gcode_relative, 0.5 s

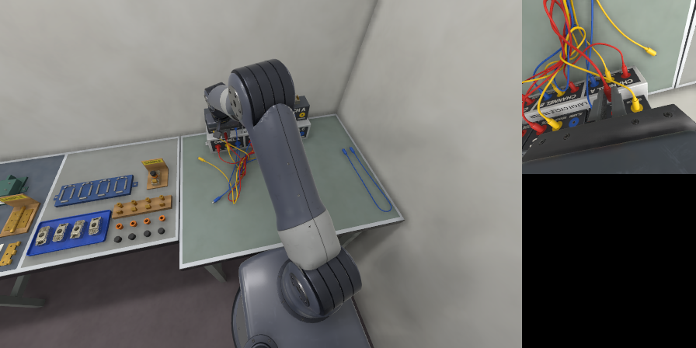R 653 154 145, 25 0 -97, -1 100 0, 11. Base. Camera 13 140 753, 56 -12 -82, -20 -98 0

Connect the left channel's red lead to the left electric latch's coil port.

G91 G1 X17.9 Y0.6 Z-8.2 A0.0 B0.0 C0.0 S0.4
